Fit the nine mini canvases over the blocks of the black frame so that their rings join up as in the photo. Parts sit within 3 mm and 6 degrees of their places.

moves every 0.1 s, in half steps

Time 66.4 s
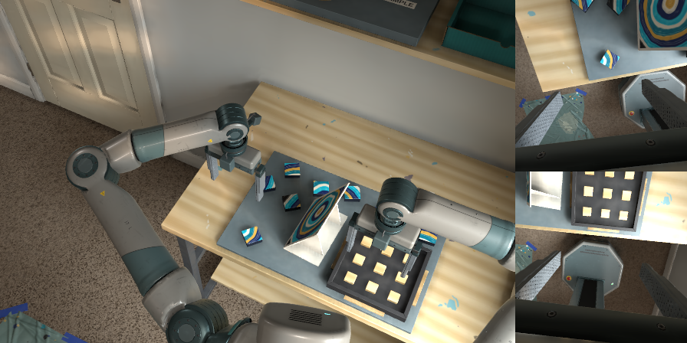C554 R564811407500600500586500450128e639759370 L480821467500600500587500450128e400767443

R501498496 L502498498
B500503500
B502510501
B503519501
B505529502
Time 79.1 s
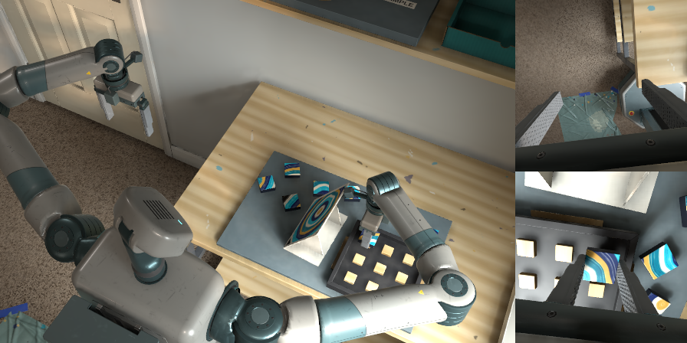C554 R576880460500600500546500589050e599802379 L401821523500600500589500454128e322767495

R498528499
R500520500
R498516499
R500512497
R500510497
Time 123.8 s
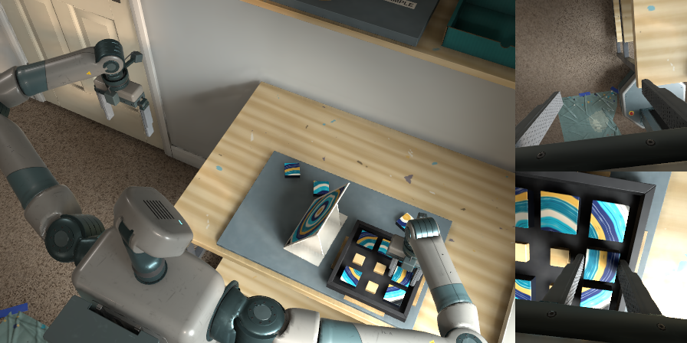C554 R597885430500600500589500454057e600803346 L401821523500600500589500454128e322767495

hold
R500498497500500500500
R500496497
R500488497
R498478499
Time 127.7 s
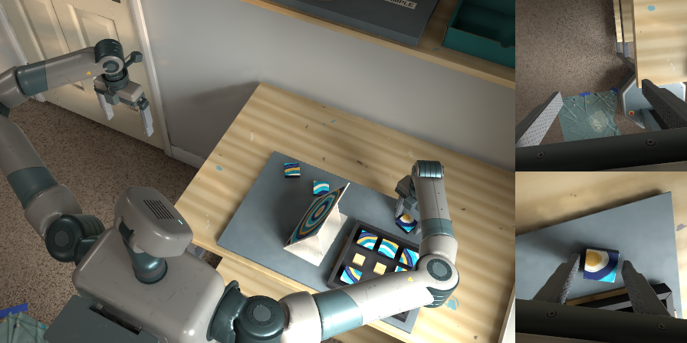C554 R609887477500600500563500422069e594810393 L401821523500600500589500454128e322768495

hold
R500498497500500500495
R500500497
R500500497500500500495
Re498496506
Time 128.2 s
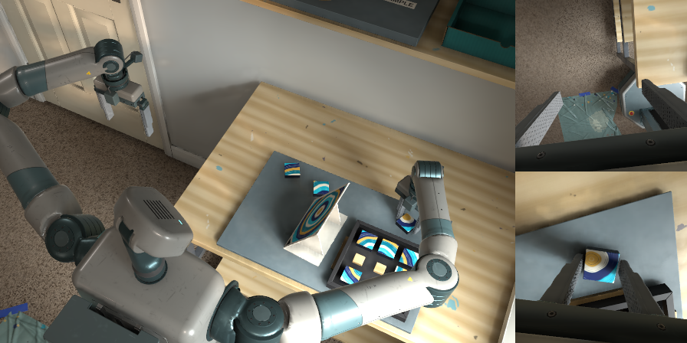C554 R609888476500600500563500422058e594810393 L401821523500600500589500454128e322768495

hold
hold
hold
hold
R498498499500500500495
hold
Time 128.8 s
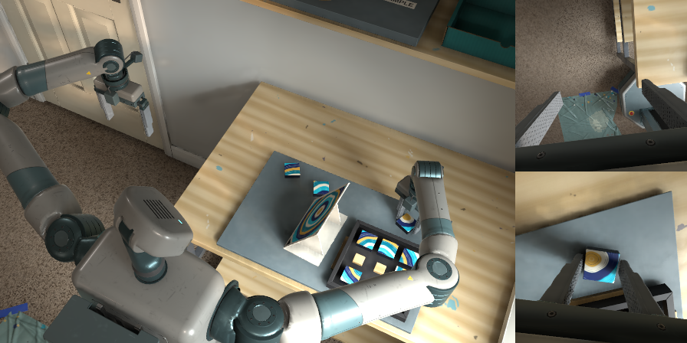C554 R609888476500600500563500422058e594809393 L401821523500600500589500454128e322767495

R498498499500500500495
hold
R500498497501500498495
hold
R500492497500500500495
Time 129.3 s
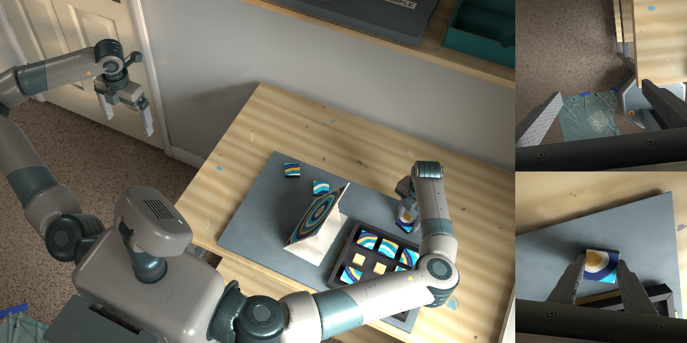C554 R609888477500600500563500422050e595809392 L401821523500600500589500454128e322767495

R500482497
R498466499
R498452499
R493446489500498500500
R484448475500494500500
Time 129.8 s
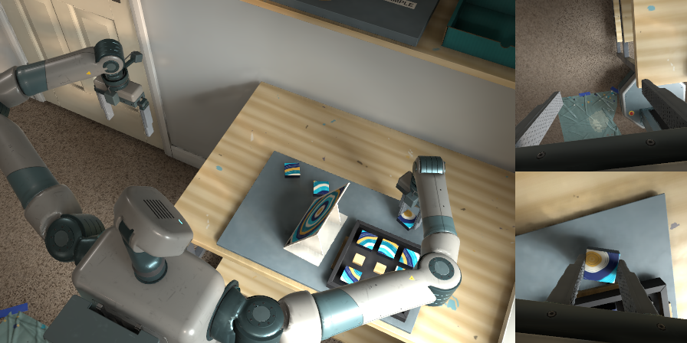C554 R608881476500600500563500422050e595806392 L401821523500600500589500454128e322767495

R471458453500486500500
R457470435500480500500
R449480420500476500500e520484424
R440488411499474502500
R437496406499472502500
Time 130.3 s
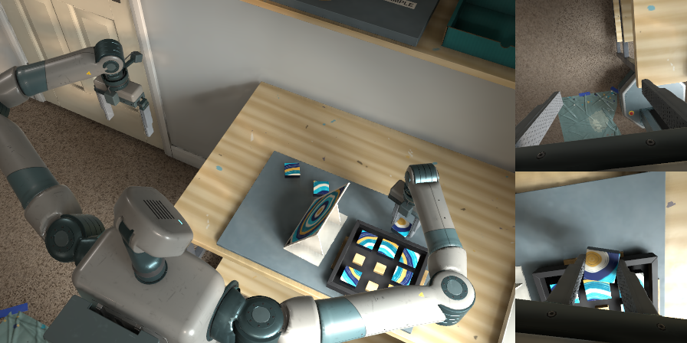C554 R600875463501600501573500432050e599803377 L401821523500600500589500454128e322768495

R434502403499470502500
R435508405499472502500
R439510410499472502500
R446512421499476502500
R454512432499480502500
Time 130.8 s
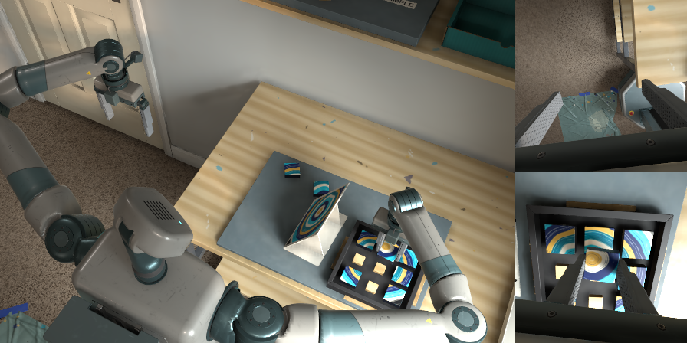C554 R587876444501600501586499448050e601803360 L401821523500600500589500454128e322767495

R466510452499486502500
R481506472
hold
hold
hold
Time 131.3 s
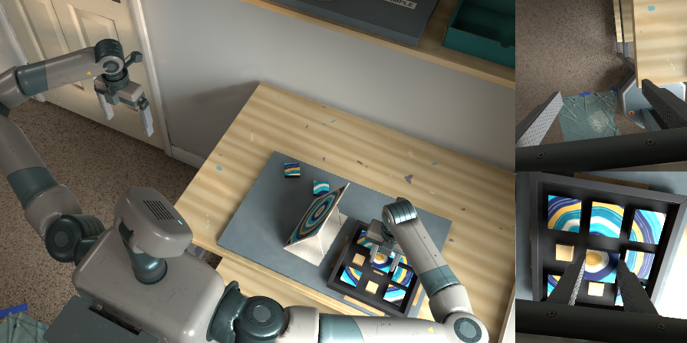C554 R583878438500600500589500454050e601803355 L401821523500600500589500454128e322767495

R498498499
R498500499
R498512499
R498524499
R498528499
R498526499
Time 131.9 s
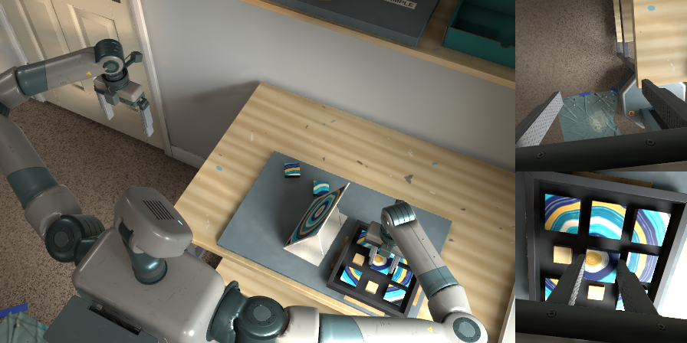C554 R583882438500600500589500454050e601804355 L401821523500600500589500454128e322767495

R498522499
R498516499
R498512499
R498510499
hold
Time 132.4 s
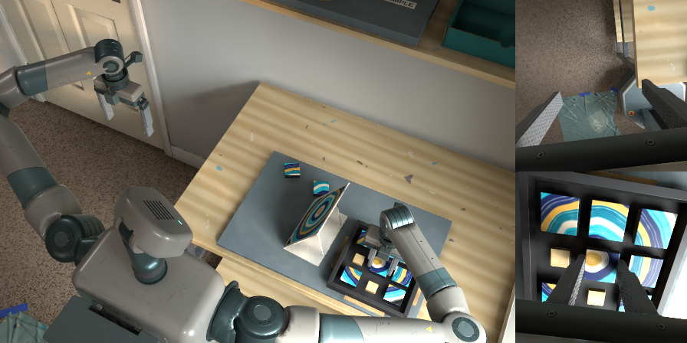C554 R582885438500600500589500454050e601806356 L401821523500600500589500454128e322767495

R500502497500500500510
R500500497500500500505
R500498497
R500490500e502488504
R500478500e502484504
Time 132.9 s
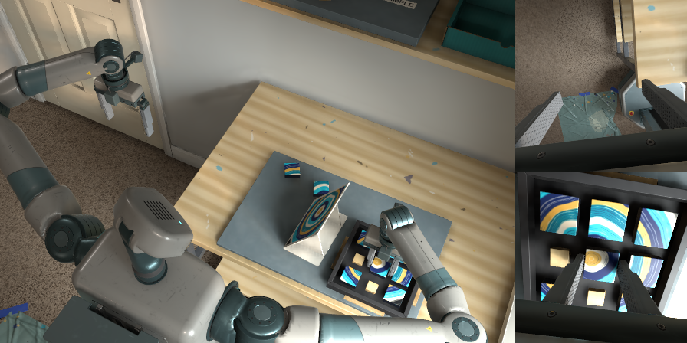C554 R582885438500600500589500454055e601806356 L401821523500600500589500454128e322768495

R500462500e502486501
R499452502e502488501
R502450520e501488524
R508454547499498502500
R511462578
